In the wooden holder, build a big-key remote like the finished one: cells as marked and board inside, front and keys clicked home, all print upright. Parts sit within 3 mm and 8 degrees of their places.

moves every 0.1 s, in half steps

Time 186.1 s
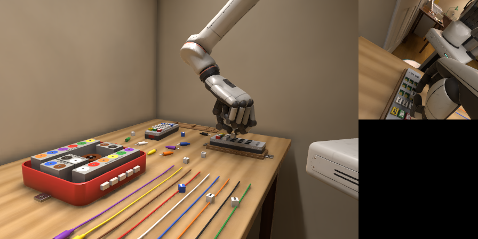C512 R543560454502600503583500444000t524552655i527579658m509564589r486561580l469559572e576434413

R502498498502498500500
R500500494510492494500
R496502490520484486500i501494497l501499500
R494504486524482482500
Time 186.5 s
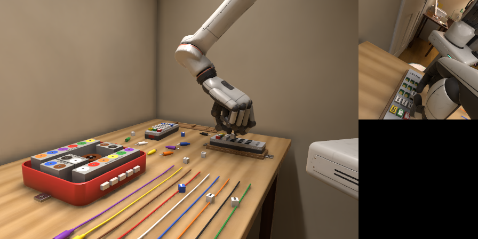C512 R543560453508599513587499451000t525552654i526579658m509564589r485562579l469560572e574434410

R496506488524482484500t501505498
R498510490520484486500
R500510490518488490500
R500508494512494494500
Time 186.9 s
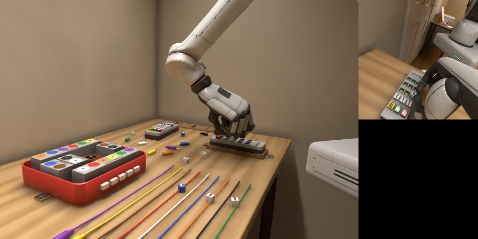C512 R542562452515595529592498460000t525552654i526579658m509564589r485562579l469559572e569436405

R502506498
R502504500
R502502500t500504499i501495498
R502500498t500505499i501495498
Rt500506498i501494497
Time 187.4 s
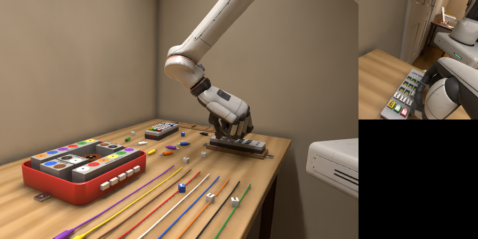C512 R542563452516594529592497460000t525556653i527574655m509564589r485562579l469559572e568437405

Rt500507497i501493496
Rt501508496i502491495
Rt501509496
Rt500504498i501495498m500501497r500501497l499501498
Rt500499500i499500500
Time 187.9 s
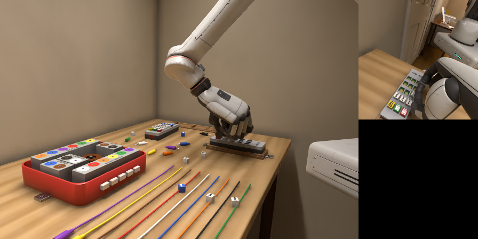C512 R542563452515594529592497460000t525557653i527573656m509565587r485562578l468560571e568436405

Rt499497500i499502500m500500499r500500499l500500499
Rt499493501i499508501m500498506r501496504l500499502
Rt499488502i498515501m500496514r501498510l501498509
Rt500488501i498515501m500498516r501497511l502496514
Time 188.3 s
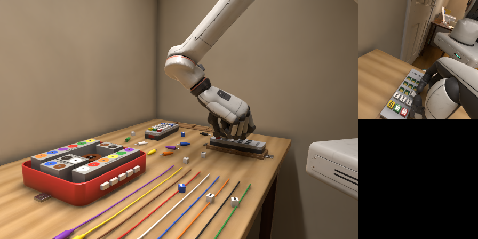C512 R542563452515594529592497460004t524547655i525585657m509561596r487559584l468558576e568436405

Rt500492500
Rm500501506r499499503l502497505
Rm500500503r499500503l501500502
Rt500501500r499500503
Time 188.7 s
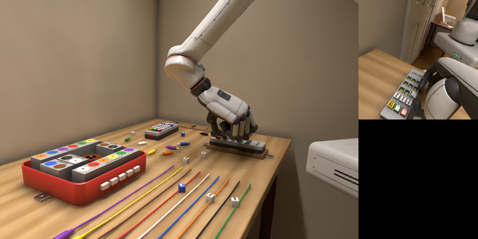C512 R542563452515594529592497460013t524542654i525591657m509562605r486558590l470555584e568436405

R502496500
R502494500r500500503
R502488498r500499502
R502482498
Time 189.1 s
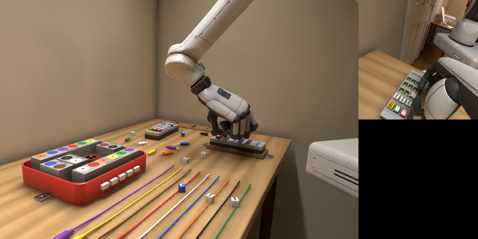C512 R542561452515594529592497460012t524543654i525591657m509561605r486557593l470556585e569436405

R502482500
R502486500
R502490500
hold
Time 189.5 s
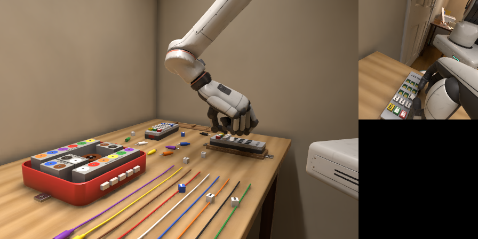C512 R542559452515594529592497460012t524543654i525591657m509561605r486557593l470556585e570435404

hold
hold
R502498502494502504500
R504498506484506508500
R506496512474510516500
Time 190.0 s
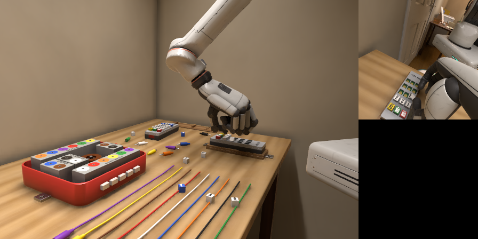C512 R542559452513596524591498458012t524543654i525591657m509561605r486557593l470556585e571434406

R506498514466514522500
R504502512470512520500
R504506508478508514500
R504506502488504508500
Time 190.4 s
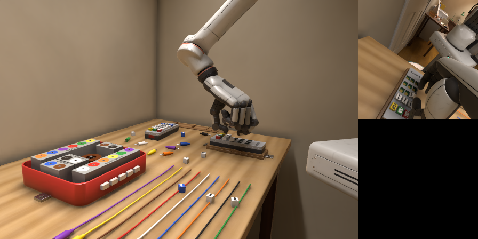C512 R542560454501600502587500451012t524543654i524591657m509561605r486557593l470556585e575435413

R504504500
hold
hold
hold
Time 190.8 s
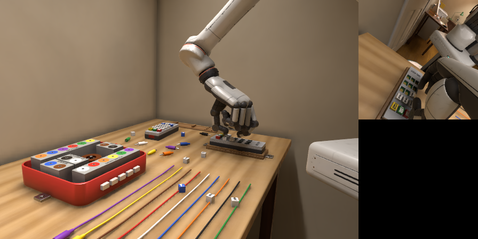C512 R542561454500600500587500450012t524543654i525591657m509561605r486557593l470556585e576435413

R504506500t500504501i500495500
R506512502500498500500
R506510502i501495500
R504504500t501503500i501495500
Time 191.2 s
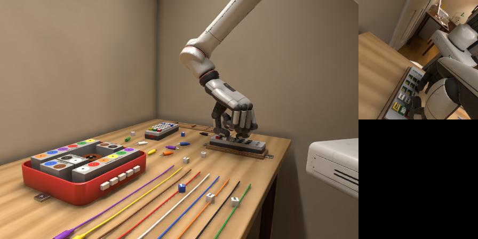C512 R543563454500600500587500451006t524547655i525587657m509561605r486557593l470556585e575436414

Rt500503499i501495499
Ri500495499
Rt500503500i500496500
Rt500503500i500496500
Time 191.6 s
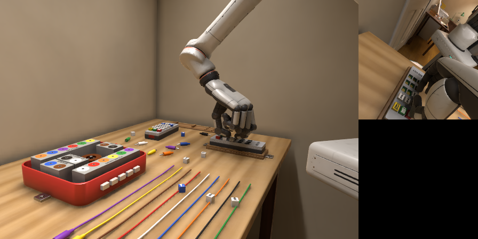C512 R543563454500600500587500451000t524550655i526581657m509561605r486557593l470556585e575436414

Rt500503500i500496500
Rt500504500i501496500
Rt500502499i500498499l500500499
Rt501503498i501497498m500500497r500501497l500500497
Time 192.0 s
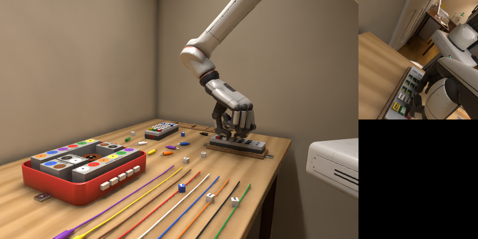C512 R543563454500600500587500451000t524551655i526580657m509561605r486557593l470556585e575436414

Rt501506497i501494497m500500496r500500496l501500496
Ri501493497m500500495r500500496
R502494500t501507497m500500495r500500496l501501496
R502490500i501492496m500500495r500501496
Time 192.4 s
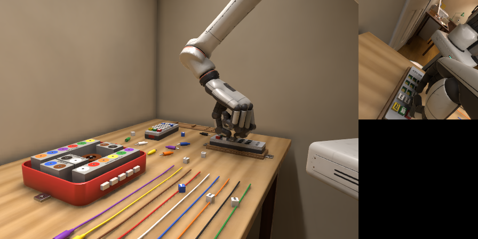C512 R543562454500600500587500451000t524551655i526579657m509562599r486557588l470556580e575436414

R502484498t501509496m500500496l500501497
R502482498i502492496m500501496r500501497l500501497
R502486498
Rt501510495i502490495m500501497r500501497l500501498
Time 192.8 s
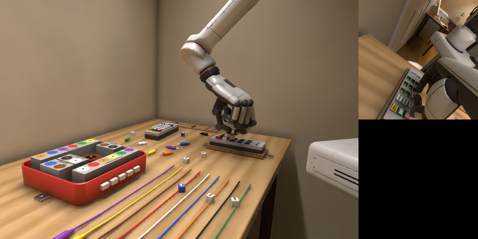C512 R543560454500600500587500451000t524551655i527579657m509563594r486558585l469558576e576434413

hold
Rt502511494i502489494m500501497r499501497l500501498
R502498500
R502492500t502513494i502488494m500501498r499502498l500501498
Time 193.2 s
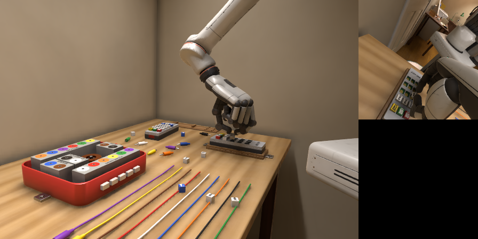C512 R543560454500600500587500451000t525551655i527579658m509564591r485559582l469559574e576434413

R500484500
R492484506504500498500i501488493m500500498r500502498l501500498
R480488516510500494500
R452494536524500486500
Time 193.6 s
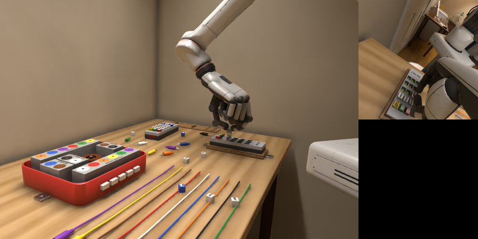C512 R539557457504600505587499451000t524551655i526579658m509564589r486561580l469559572e575435413

R426500554536500480500
R416510560540500478500
R420520560538500480500
R428530556538500482500
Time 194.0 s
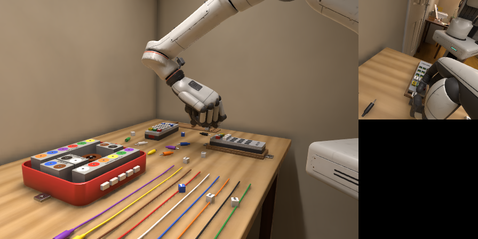C512 R522559472520593532587498450000t524551655i526579658m510564589r486561580l469559572e559453415

R438542548534500486500
R452548538526498490500
R474542522516498494500
R492530508
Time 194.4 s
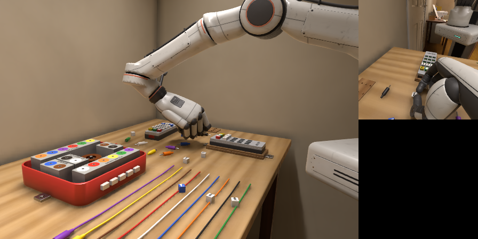C512 R514568479528585545586499450000t524551655i526579658m510564589r486561580l469559572e549475416

R500518502
R500510500
R502506498
R502502500
